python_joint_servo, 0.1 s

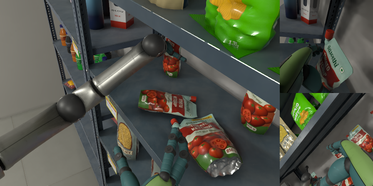R joints 56 19 -23 139 17 -66 111, 450 -31 1438, 36 92 16, 84 -40 37, 96, tips 15 -12 123, 21 106 124, 4 106 125, -13 107 122, -28 104 102. L joints 91 25 -41 44 4 -83 108, 807 456 1318, 77 6 -64, 7 -100 -1, 96, tips 15 28 113, 21 -120 115, 4 -121 115, -13 -123 112, -29 -118 91. Camera 301 -336 1800, 33 74 -59, 91 -42 -2
right.servo_j([0.974, 0.326, -0.404, 2.420, 0.301, -1.157, 1.944])
right.gripper.move(0.096)
right.move_thumb(0.015, -0.012, 0.123)
right.move_index(0.021, 0.106, 0.124)
right.move_middle(0.004, 0.106, 0.125)
right.move_ring(-0.013, 0.107, 0.122)
right.move_little(-0.028, 0.104, 0.102)
left.servo_j([1.593, 0.434, -0.712, 0.764, 0.073, -1.443, 1.880])
left.gripper.move(0.096)
left.move_thumb(0.015, 0.028, 0.113)
left.move_index(0.021, -0.120, 0.115)
left.move_middle(0.004, -0.121, 0.115)
left.move_ring(-0.013, -0.123, 0.112)
left.move_little(-0.029, -0.118, 0.091)

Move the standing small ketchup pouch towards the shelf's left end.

right.servo_j([0.974, 0.326, -0.404, 2.420, 0.302, -1.156, 1.944])
left.servo_j([1.614, 0.410, -0.716, 0.697, 0.064, -1.403, 1.882])
left.move_thumb(0.015, 0.019, 0.118)
left.move_index(0.021, -0.114, 0.118)
left.move_middle(0.004, -0.118, 0.117)
left.move_little(-0.028, -0.119, 0.091)
